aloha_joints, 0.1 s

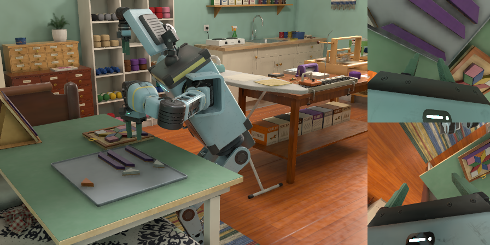R joints 52 128 17 108 140 -110 26, 293 -403 1196, 0 0 -100, 0 100 0, 110. L joints 120 57 -79 135 96 -97 -66, 373 223 903, 1 0 -100, 59 -81 1, 46. Torso joints 338. Base. Camera 646 1889 1455, -28 -92 -28, -96 29 -1
[2.090, 0.998, -1.375, 2.360, 1.671, -1.696, -1.151, 0.42, 0.901, 2.233, 0.296, 1.882, 2.437, -1.913, 0.453, 1.00, 0.338, 0.000, 0.000, 0.000]

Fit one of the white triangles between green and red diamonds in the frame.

[2.108, 1.164, -1.398, 2.383, 1.684, -1.683, -0.996, 0.42, 0.901, 2.233, 0.294, 1.885, 2.435, -1.911, 0.454, 1.00, 0.339, 0.000, 0.000, 0.000]
